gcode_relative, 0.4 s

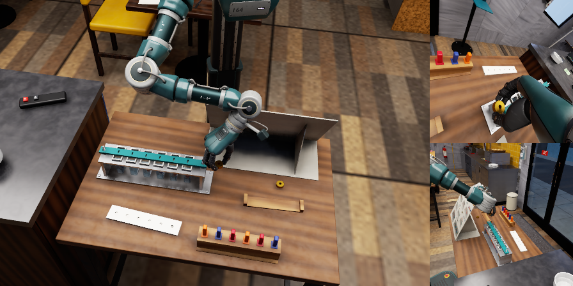R 477 -143 152, 1 1 -100, 33 -94 0, 21, tips 15 28 124, 23 64 125, 7 64 125, -10 41 57, -21 40 52. Base. Camera 1197 -329 1099, -64 15 -75, 19 98 4

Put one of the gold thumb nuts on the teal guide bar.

G91 G1 X-33.3 Y-33.5 Z-8.6 A-0.4 B0.3 C-5.2 S5.9
